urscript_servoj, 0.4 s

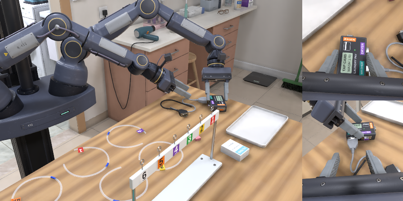R joints -70 85 -22 54 146 -5 51, 455 459 55, 53 66 -53, 77 -63 0, 56. L joints 48 46 3 57 27 64 78, 547 538 35, 48 -43 -77, -67 -75 0, 59. Torso joints 521. Camera 1187 -345 605, -67 57 -48, 65 76 0
servoj([-1.2154, 1.4911, -0.3760, 0.9370, 2.5510, -0.0787, 0.8886]) # right
rq_move(125) # right
servoj([0.8351, 0.8098, 0.0544, 0.9921, 0.4663, 1.1202, 1.3563]) # left
rq_move(118) # left
set_torso([0.521])

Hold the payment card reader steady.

servoj([-1.2146, 1.4913, -0.3745, 0.9360, 2.5505, -0.0796, 0.8878]) # right
servoj([0.8389, 0.7726, 0.0544, 1.0692, 0.4832, 1.0631, 1.3617]) # left
rq_move(141) # left
